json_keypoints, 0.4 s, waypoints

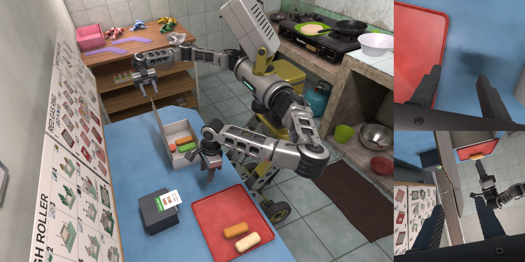R 520 -153 238, 0 94 -35, -100 0 0, 43. L 432 266 108, 18 0 -98, 1 -100 0, 49. Base. Camera 598 783 832, -20 -70 -68, -93 36 -9
{"right": {"points": [520.0, -265.3, 279.7, 551.1, -152.7, 238.2, 488.6, -152.7, 238.4]}, "left": {"points": [411.0, 266.1, 226.6, 432.4, 231.4, 108.5, 431.9, 300.6, 108.4]}, "base": [0.0, 0.0, 0.000]}

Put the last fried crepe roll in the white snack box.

{"right": {"points": [520.0, -265.2, 279.9, 551.1, -152.6, 238.2, 488.5, -152.6, 238.5]}, "left": {"points": [374.3, 403.7, 219.9, 395.5, 369.7, 101.6, 394.7, 438.9, 101.9]}}
